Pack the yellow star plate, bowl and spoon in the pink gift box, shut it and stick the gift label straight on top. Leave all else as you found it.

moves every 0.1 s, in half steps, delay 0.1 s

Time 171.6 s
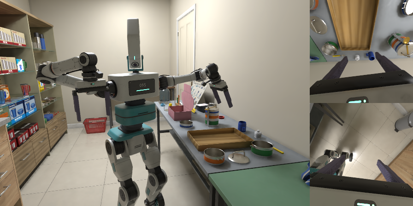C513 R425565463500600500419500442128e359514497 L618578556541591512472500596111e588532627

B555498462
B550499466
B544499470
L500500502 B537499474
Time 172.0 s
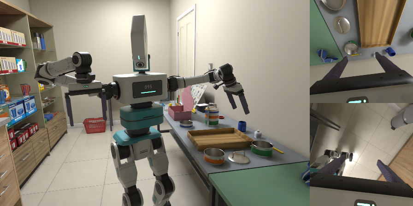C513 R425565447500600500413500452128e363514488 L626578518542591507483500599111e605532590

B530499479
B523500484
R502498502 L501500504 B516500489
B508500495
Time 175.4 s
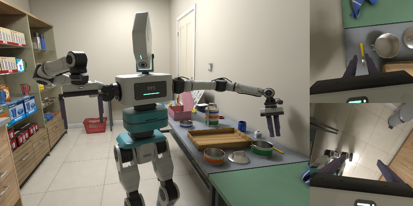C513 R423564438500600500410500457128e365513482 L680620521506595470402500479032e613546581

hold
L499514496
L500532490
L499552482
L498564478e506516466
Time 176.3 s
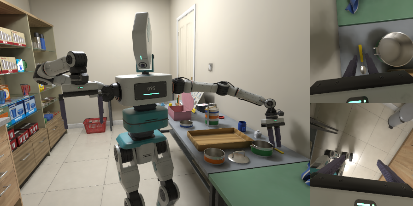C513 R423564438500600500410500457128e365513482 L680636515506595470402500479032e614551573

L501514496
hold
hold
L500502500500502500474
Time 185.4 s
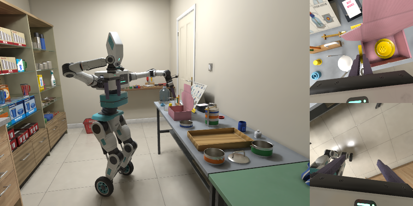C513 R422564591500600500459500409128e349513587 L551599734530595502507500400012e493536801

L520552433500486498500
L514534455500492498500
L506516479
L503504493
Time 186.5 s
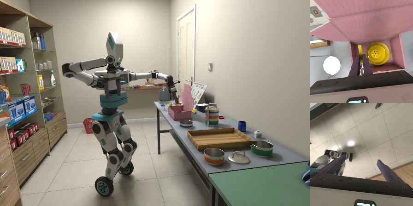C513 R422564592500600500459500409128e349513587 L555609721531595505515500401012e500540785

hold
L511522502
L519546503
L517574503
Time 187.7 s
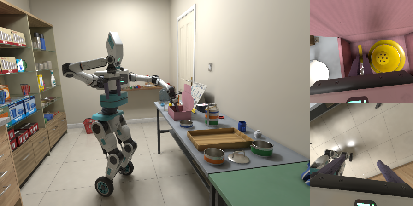C513 R422564592500600500459500409128e349513587 L558637722530595505516500401012e500553780

hold
hold
hold
hold
L494478499
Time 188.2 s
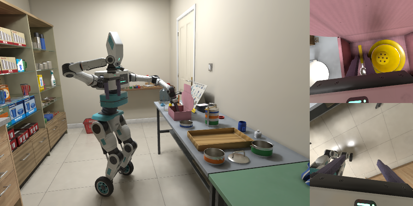C513 R422564592500600500459500409128e349513587 L558637722530595505516500401022e500553780

L486454499
L477426496e499458518
L471406495e498452521
L466396494500504500500
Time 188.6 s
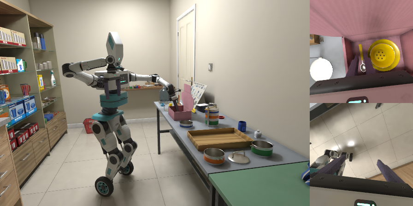C513 R422564592500600500459500409128e349513587 L555628721531595505516500401022e500548783

L464396494502510502500
L466400494507530507500
L466404494512554512500
L466410494517572515500
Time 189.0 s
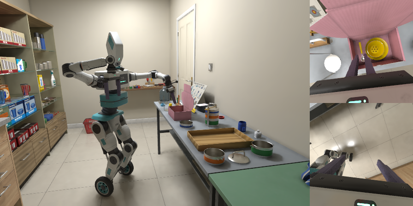C513 R422564592500600500459500409128e349513587 L548606720530595504505502400022e499539787

L469416496519580515500
L471420495519582515500
L471426495517576515500
L477444496512558512500
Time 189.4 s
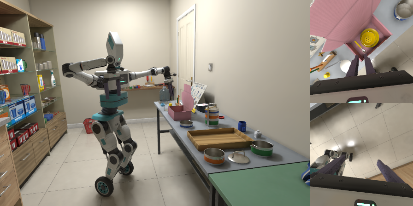C513 R422564592500600500459500409128e349513587 L541587719521598502450512415022e498531787

L487466498507536507500e498478490
L496484499505518503500
L498496500
hold
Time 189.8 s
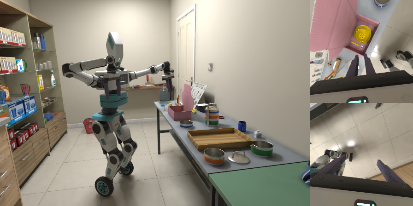C513 R422564592500600500459500409128e349513587 L537578718516599503425514435022e498526784

hold
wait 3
L500502500
hold
hold
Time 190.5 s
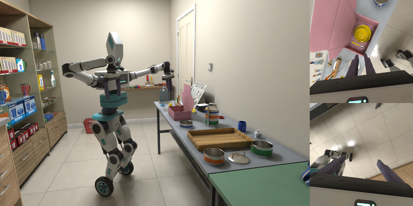C513 R422564592500600500459500409128e349513587 L537578719516599503425514435022e498526784

hold
B502500503
B508500514
B517500529
L504502501 B526501544
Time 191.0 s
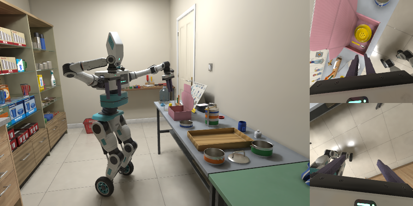C513 R425564592500600500460500408128e352513586 L538578720516599503426514434022e498526785

R506502501 L505502503 B532502556
R504500501 B537502564
B539502569
R502500500 L500502500 B540503571
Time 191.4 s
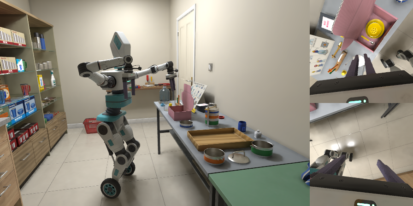C513 R457564595500600500475500403128e385513577 L548578740515599506438514423022e497526798

B539503570
B536502564
B531502555
B525501543
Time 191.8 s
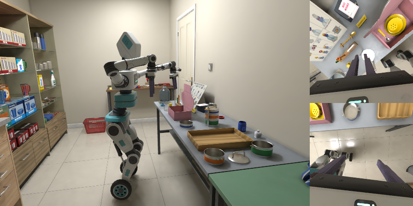C513 R497564606500600500496500400128e430512574 L555578768513599508455514412022e493526813

L498498498 B517500530
R496500499 L500498498 B508500515
L499496496
R495498497
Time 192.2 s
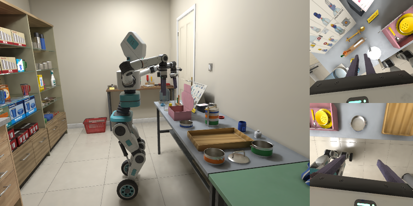C513 R514565614500600500506500400128e451512576 L557579781512599510464513408022e491526820

hold
hold
hold
hold
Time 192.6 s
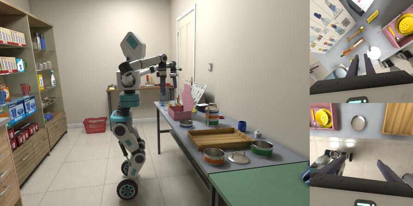C513 R513564614500600500506500400128e450513576 L557578780512599510464514408022e491526820

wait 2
R500502498502504500500
R500504498504508499500
R501504496506512499500
R503506495508516499500e491516494
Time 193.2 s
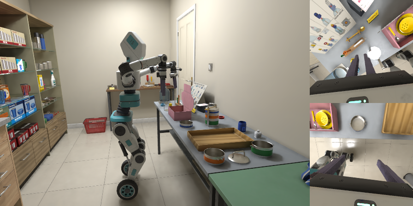C513 R513565613500600501503501400128e450514575 L557578780512599510464514408022e491526820

R503510495512522498500e486520492
R504512497514526499500e490528490
R504516499516528501500e492536487
R506520501518530501500e492544487
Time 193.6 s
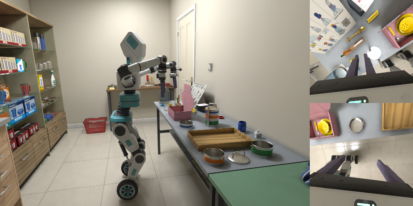C513 R514567613502600510487510401128e448519573 L557578780512599510464514408022e491526820

R509520506518532501500e496548489
R512522512521532504500e504548491
R516524519523532506500e509550492
R519524527524532508500e515554493
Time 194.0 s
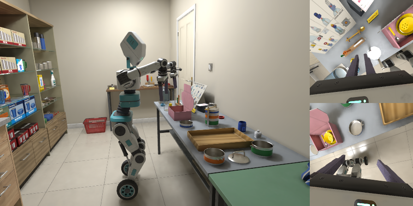C513 R516571614504597524464524410128e447530571 L557578780512599510464514408022e491526820

R523522536522530510500e526554497
R527522546523528512500e533556500
R530520553523526514500e542550504 Le498500500
R532514561521524514500e550544509
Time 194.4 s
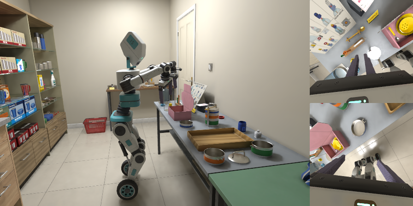C513 R521576622505592540442535426128e452542570 L557578780512599510464514408022e491526820

R533510567515520517500e557534512
R532514571512518520500e562526517
R532514571506518521500e567520522
R529514570500518520500e575510529
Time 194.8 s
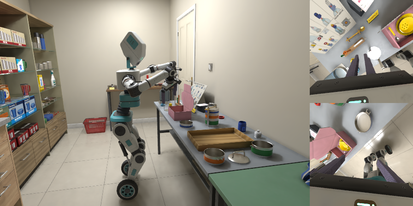C513 R528579636500586550427534441128e465550573 L557578780512599510464514408022e491526820

R529510568493516520500e573498531
R526508564489516518500e571482534
R524506561485516515500e568474536
R522502553480516512500e564468539
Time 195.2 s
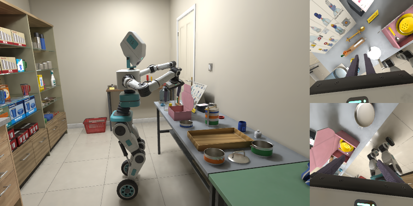C513 R534582651492588547416519450128e481550580 L557578780512599510464514408022e491526820

R521500545477516508500e558458538
R521500537475516507500e550454540 Le500500500
R522498529474518503500e544452541
R520496521475518498500e533448537
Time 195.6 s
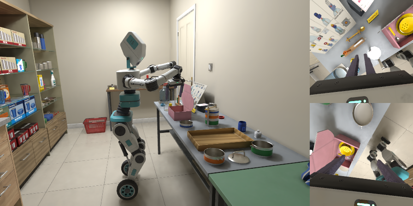C513 R539582661490594533409504459128e494541589 L557578780512599510464514408022e491526820

R519494513475518497500e524448532
R520492507477518496500e523452534
R519490503479516496500e516456530
R516490499480516493500e511462524
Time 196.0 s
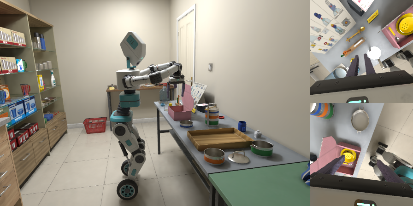C513 R543581664494599515404499472128e501530597 L557578780512599510464514408022e491526820

R515490495484514493500e506466519
R513492495487510494500e503472516
R509494496491508496500e503478514
R506496497493504497500
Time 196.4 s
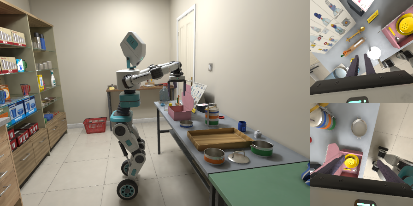C513 R546579664499600503402500482128e503523602 L557578780512599510464514408022e491526820

R502498500498502498500
hold
R500500500
hold
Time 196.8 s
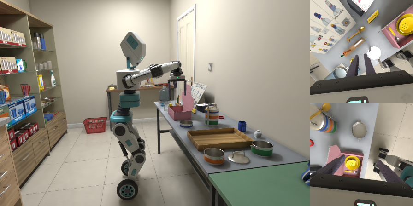C513 R547578663501600500401501484128e503521603 L557578780512599510464514408022e491526820

hold
R521496502500500500460 L506500487500510502503
R547492503500500500460 L511500470503524506500
R580490505500500500460 L522500443506544511500
R605490507 L530500423507560515500
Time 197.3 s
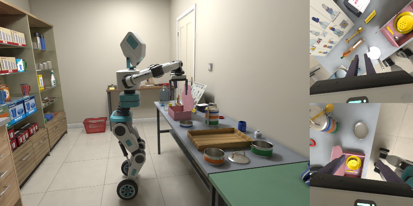C513 R552577664501600500401501484128e505521606 L558578777511599510456514411025e493526817

R612494510 L535500412507568517500
R606498511500500498460 L535498412508570519500
R586504514500498498460 L533498413507570517500
R563512519497500496460 L533500415507568517500
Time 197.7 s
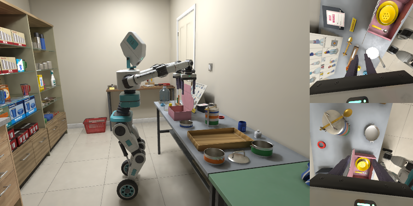C513 R574576666499600501401499484088e514522624 L565578759503599511418509443025e505524798

R535510516497500496460 L528500432506556513500
R514504508499500496460 L518498454503538507500
R502498502500500498472 L510498478500520502500
R500498500
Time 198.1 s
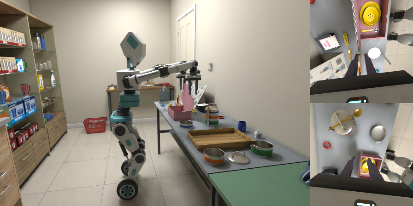C513 R583578669500600500401500484048e517523636 L571578744498599515402501481025e511524776

hold
L502500500500500500500
L500498500
hold
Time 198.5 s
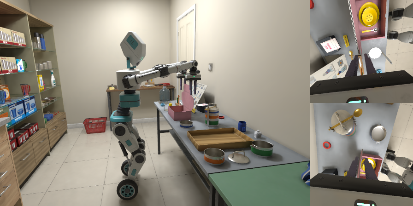C513 R583578669500600500401500484024e517523636 L571578744498599515401501484025e511524774

hold
hold
hold
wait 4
R500514500 L500510498
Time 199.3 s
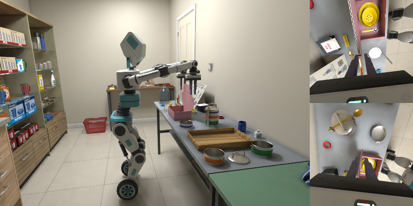C513 R583578669500600500401500484024e517523636 L571577744498599515401501484025e511524775

R500530500 L500524498
R500544498 L502538500
R500548498 L502544500
R500544500 L500540500
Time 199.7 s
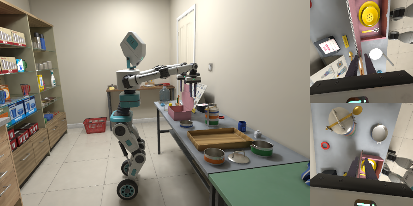C513 R583585669500600500401500484024e517526634 L571583743498599515401501484025e511526775

R500534500500500500476 L500528500500502500476
R500518500 L500516500
hold
hold
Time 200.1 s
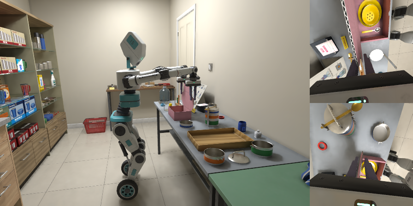C513 R583590669500600500401500484024e518529632 L571589743498599516401501485008e512530777

hold
hold
R500500500500502500500 L500498500500498500500
R496500501502510500500 L498498498500490500500
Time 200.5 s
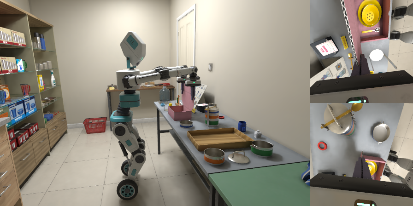C513 R583590669500600500401500484002e518529632 L571589743498599516401500485002e512530777

R492500499500518500500 L495498497500482500500
R488500500500532500500 L491500498500468500500
R484500501500544500500e495488485 L487500494500456500500
R480500504500548500500 L484498493500450500500
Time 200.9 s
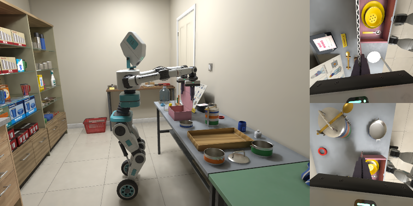C513 R581590669500600500400500503002e517529630 L570589743495599515406500467002e512530776

R481500506500550500500 L484498491500450500500
R481500508500552500500 L486500490498450500500
R481500510500552500500 L488500488498448500500
R482500512500552500500 L487500486498448500500
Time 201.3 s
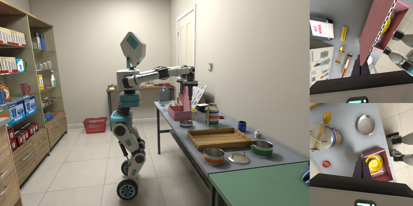C513 R577590670500600500408501539002e516527626 L567589741490599512425501434002e512530776

R482500512500550502500 L489498486500450500500
R484500513500550502500 L491498483500450502500
R486500513500550500500 L493500483498448500500
R487500517500550500500 L493500483498448500500
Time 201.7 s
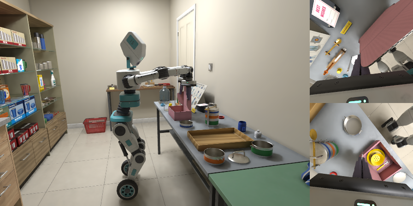C513 R574590672500600500430500571002e515526625 L565588738486599508455501411002e512530775

R487500519500552500500 L493500483498450500500
R487500519502552498500 L494500481500450498500
R487502517503550493500 L492500481499450494500
R483506515504546487500 L486504480500452488500
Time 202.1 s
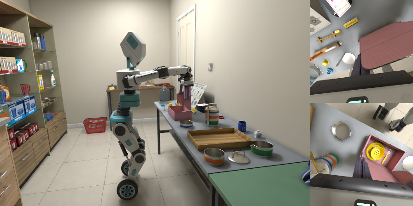C513 R571591675501600500462500592002e515525625 L563589735486599502492501400002e512531777

R476510513506542479500 L478508482500458480500
R469518506509528470500e470486438 L469514485500472469500
R465522500509512462500 L463520489503486463500
R462530495506504456500 L460526493504496458500
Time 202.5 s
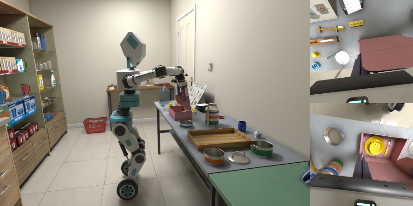C513 R565593677520598503486500599002e511522615 L558591732506600501518500402002e510530789

R462536493506500454500 L457534496508500456500
R464540492506498454500 L457538496508502456500
R466542494506498454500 L461540497510502455500
R475536497505498462500 L471534497507502462500e503502493
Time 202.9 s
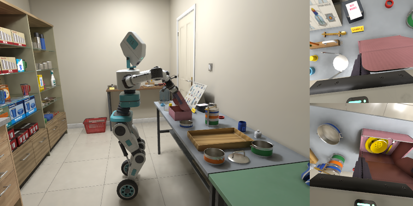C513 R557601676554584508486500599002e503525601 L550598730540591506517499401002e506530799

R484526499503498475512 L481524497503502475500e504502489
R492514499502498487500 L491512498502502487500
L496506499
L500500498500500500500
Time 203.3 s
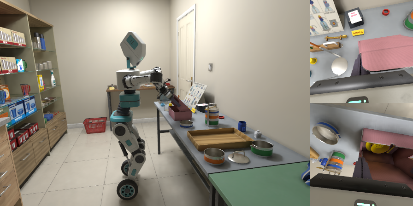C513 R554606675568573511484500599002e501532597 L546603730555583509515500401002e507530797

hold
L500500500
hold
hold
R489486498498500509500
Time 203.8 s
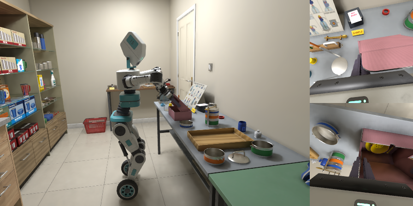C513 R554606676567573511484500599014e501532597 L546603730555583509515500401002e507530797

R477470494497500517500
R463454487497500525500e475450486
R461444477498498533500
R483442454504496532500
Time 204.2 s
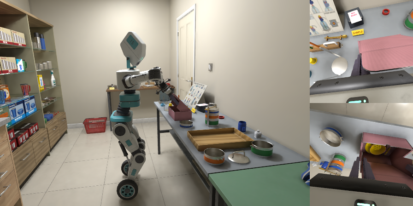C513 R548598673556582510484500599014e499526596 L546603730555583509515500401002e507530797

R517446438513496526500 L500502500500500498500
R554456453519494523500 L498508498501500492500
R581468489520492523540 L496516499501500486500
R591488520520492523540 L490528500503500475500
